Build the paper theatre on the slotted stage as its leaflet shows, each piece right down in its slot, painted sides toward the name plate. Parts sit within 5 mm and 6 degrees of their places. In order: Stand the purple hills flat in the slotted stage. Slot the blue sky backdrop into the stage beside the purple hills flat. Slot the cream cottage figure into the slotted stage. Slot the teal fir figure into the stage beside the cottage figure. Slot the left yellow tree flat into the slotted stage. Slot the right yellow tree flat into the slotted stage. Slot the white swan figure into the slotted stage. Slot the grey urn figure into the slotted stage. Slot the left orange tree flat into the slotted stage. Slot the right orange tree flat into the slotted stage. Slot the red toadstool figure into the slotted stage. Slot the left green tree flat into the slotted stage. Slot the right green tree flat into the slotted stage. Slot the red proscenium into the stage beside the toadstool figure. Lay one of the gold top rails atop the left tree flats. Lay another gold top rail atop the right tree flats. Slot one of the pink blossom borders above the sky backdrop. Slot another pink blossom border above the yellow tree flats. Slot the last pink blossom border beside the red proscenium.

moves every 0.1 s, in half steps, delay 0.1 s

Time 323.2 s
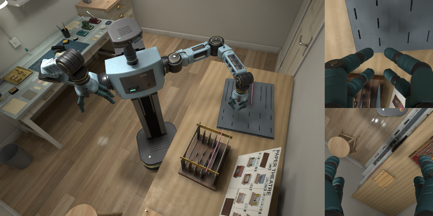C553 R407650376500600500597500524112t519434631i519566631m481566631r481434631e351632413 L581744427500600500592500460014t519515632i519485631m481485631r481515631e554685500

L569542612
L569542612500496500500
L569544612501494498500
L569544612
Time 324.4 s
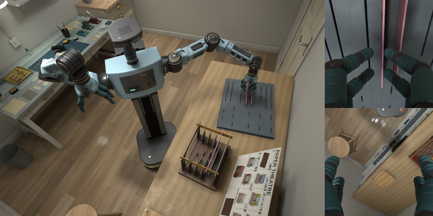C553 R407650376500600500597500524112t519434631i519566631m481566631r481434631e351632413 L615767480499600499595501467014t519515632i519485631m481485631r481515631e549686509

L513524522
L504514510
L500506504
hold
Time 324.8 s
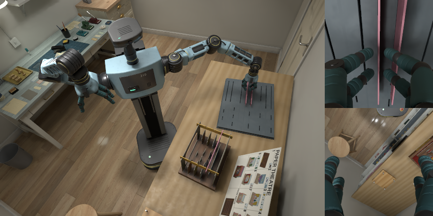C553 R407650376500600500597500524112t519434631i519566631m481566631r481434631e351632413 L618772485500600499595500468014t519515632i519485631m481485631r481515631e551688507

hold
hold
L496510500
L494522498
L494530498
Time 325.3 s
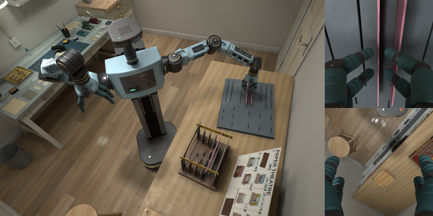C553 R407650376500600500597500524112t519434631i519566631m481566631r481434631e351632413 L618773485500600500595500468014t519515632i519485631m481485631r481515631e551688506

L496532500503498499500
L497522501
hold
L497502501500500500500
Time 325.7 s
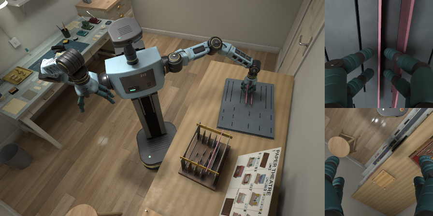C553 R407650376500600500597500524112t519434631i519566631m481566631r481434631e351632413 L618778485500600500595500468014t519515632i519485631m481485631r481515631e552689504

hold
hold
hold
Lt500494500i500505500m500505500r500496501
hold
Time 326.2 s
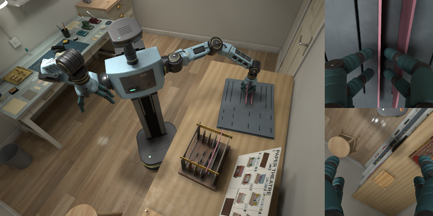C553 R407650376500600500597500524112t519434631i519566631m481566631r481434631e351632413 L618779485500600501595500468014t519515632i519485631m481485631r481515631e552689504

Lt500494499i500505500m500505500r500496500
Lt500494500i500505500m500505500r500494500
Lt500495500i500505500m500505500r500494500
Lt500498500i500505500m500505500
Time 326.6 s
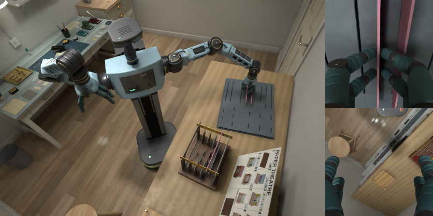C553 R407650376500600500597500524112t519434631i519566631m481566631r481434631e351632413 L618779485500600501595500468002t519508631i519490631m481490631r481511631e552689504

Lt500498499i500502499m500502499r500499499
Lt500492496i500509495m500510495r500491495
Lt500486493i500517491m500518490r500483491
Lt500483491i500522488m500523487r500479488
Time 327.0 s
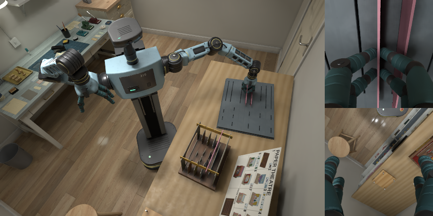C553 R407650376500600500597500524112t519434631i519566631m481566631r481434631e351632413 L618779485500600501595500468000t519507632i519492631m481492632r481508631e552689504

Lm500522488r500480489
Lt500485492
hold
hold
L499490502
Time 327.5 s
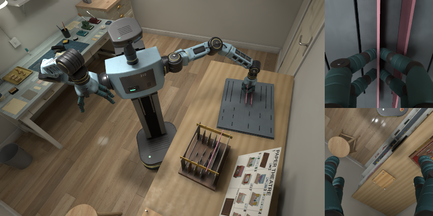C553 R407650376500600500597500524112t519434631i519566631m481566631r481434631e351632413 L618779485500600501595500468000t519506631i519493631m481493631r481506630e552689504

L499484502
L497474501
L497468503
L497464501
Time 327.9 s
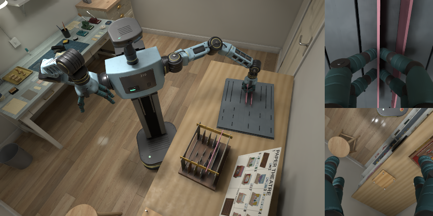C553 R407650376500600500597500524112t519434631i519566631m481566631r481434631e351632413 L618777485500600501595500468000t519506631i519493631m481493631r481506630e552689504

L497466501
L497476501
L497486501
hold
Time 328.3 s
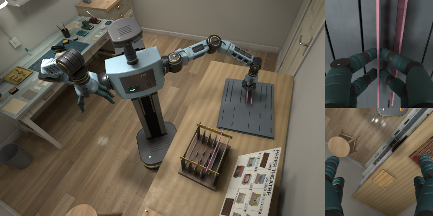C553 R407650376500600500597500524112t519434631i519566631m481566631r481434631e351632413 L618772485500600501595500468000t519506631i519492631m481493631r481506630e551687507

hold
hold
L489490491
L477482476
L463470457500502500500
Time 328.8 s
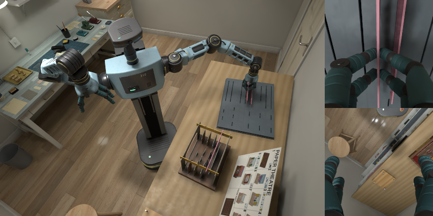C553 R407650376500600500597500524112t519434631i519566631m481566631r481434631e351632413 L618771484500600501595500468000t519506631i519492631m481493631r481506630e551687507

L452462444e483488526
L441452428
L432444416498504499500
L427438408
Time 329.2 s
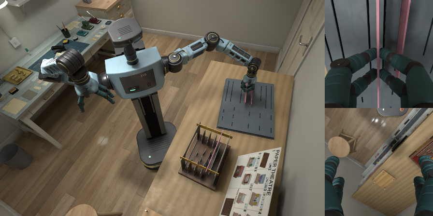C553 R407650376500600500597500524112t519434631i519566631m481566631r481434631e351633413 L611766476500600501595500467000t519506631i519492631m481493631r481506630e548685511

L422436404499504502500
L421434403499504502500e501492498
L421434403499504502500e505500493
L420432405499506502500
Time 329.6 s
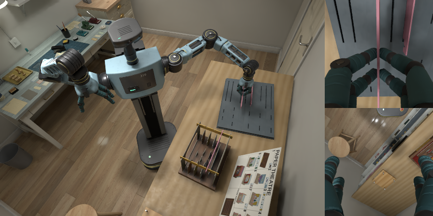C553 R407650376500600500597500524112t519434631i519566631m481566631r481434631e351632413 L600756461501600501594499465000t519506631i519492631m481493631r481506630e547682513

L420432405i500522487m500522487r500482490
L420432405499506502500
L420432405499506502500
L418434404499506502500
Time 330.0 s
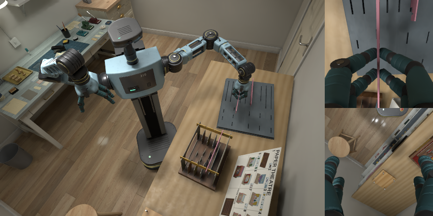C553 R407650376500600500597500524112t519434631i519566631m481566631r481434631e351632413 L587745445501600501593499463000t519506631i519493631m481493631r481506630e548682510

L418434404499506502500
L418436404499506502500
L419438402499506502500
L418442400499506502500
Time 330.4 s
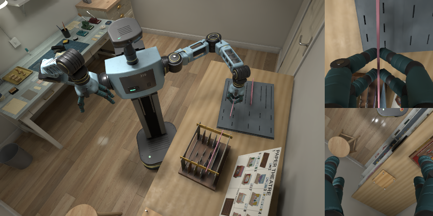C553 R407650376500600500597500524112t519434631i519566631m481566631r481434631e351632413 L574734429501600501592500460000t519506631i519493631m481493631r481506630e553683502

L418444400499506502500
L418448398499506502500
L417452397
L417460395499506502500
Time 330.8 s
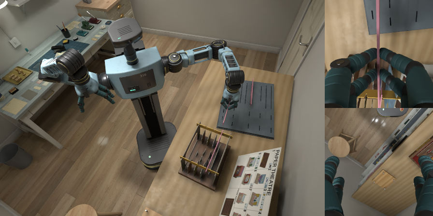C553 R407650376500600500597500524112t519434631i519566631m481566631r481434631e351632413 L561725413500600501590500457000t519506631i519493631m481493631r481506630e558686487

Re503500499 L416466393e501510371
L417474391500506500500
L418480389
L418488387498504499500
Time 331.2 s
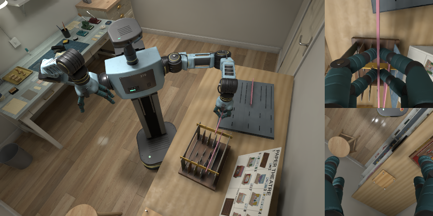C553 R407650376500600500597500524112t519434631i519566631m481566631r481434631e351632413 L548720395499600501589501454000t519506631i519493631m481493631r481506630e559688466

Re500500500 L418498387498504499500e463492379
L420510388498504499500e454486384
L425520392498504499500e449488393
L433534404
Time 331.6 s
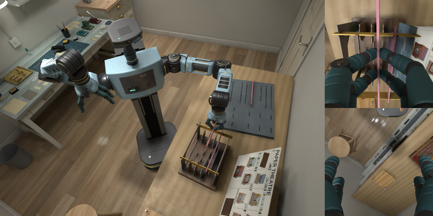C553 R407650376500600500597500524112t519434631i519566631m481566631r481434631e351632413 L535719376500600502588501452000t519506631i519493631m481493631r481506630e553687446

L446546420
L463556446497502501500
L481562473
L493554491
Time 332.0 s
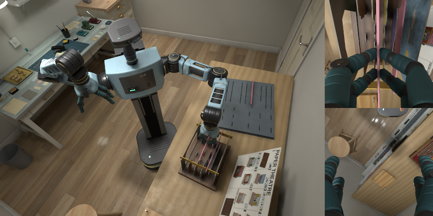C553 R406650375500600500597500524112t519434631i519566631m481566631r481434631e351632413 L526725361500600502587501451000t519506631i519493631m481493631r481506630e546688433

L498542499
L501524503
L499512502498500499500
hold
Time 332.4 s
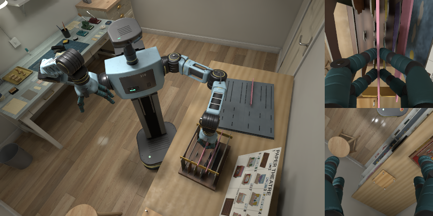C553 R407650376500600500597500524112t519434631i519566631m481566631r481434631e351632413 L525733360499600502587501451000t519506631i519493631m481493631r481506630e545691432

L499500502
hold
hold
hold
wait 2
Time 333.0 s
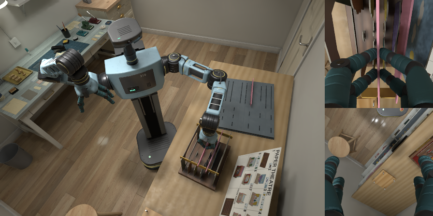C553 R406650376500600500597500524112t519434631i519566631m481566631r481434631e351632413 L525734360500600501587501451000t519506631i519493631m481493631r481506630e545691432

L501498503
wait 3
L497502503
L496506505
L496510505
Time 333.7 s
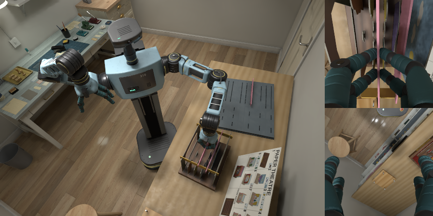C553 R406650376500600500597500524112t519434631i519566631m481566631r481434631e351632413 L525734360500600501587501451000t519506631i519493631m481493631r481506630e546691432

L498512504
L499514502
L499516502
L499516502
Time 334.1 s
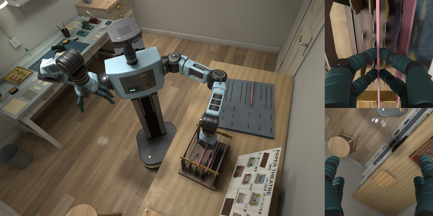C553 R406650376500600500597500524112t519434631i519566631m481566631r481434631e351632413 L525736360500600501587501451000t519506631i519493631m481493631r481506630e546692433

L498518504
L498518504500502500500
L498516504
L499516502
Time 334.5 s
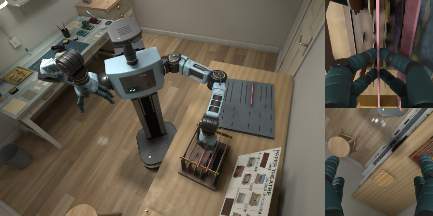C553 R406650376500600500597500524112t519434631i519566631m481566631r481434631e351632413 L525739360499600501587501450000t519506631i519493631m481493631r481506630e546693433

L499514502
L499510502
hold
hold
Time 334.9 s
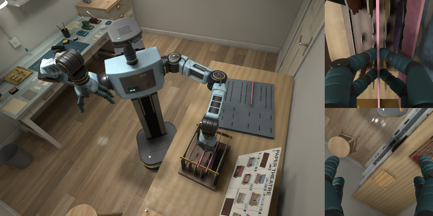C553 R406650376500600500597500524112t519434631i519566631m481566631r481434631e351632413 L525741360499600501587501450000t519506631i519493631m481493631r481506630e546694433

hold
Lt500489495i500517491m500517491r500486494
Lt500496498i500506497m500506497r500495498
Lt500501500i500499500m500499500r500501500
Lt500503500i500497500m500497500r500503500
Lt500505500i500495500m500495500r500505500
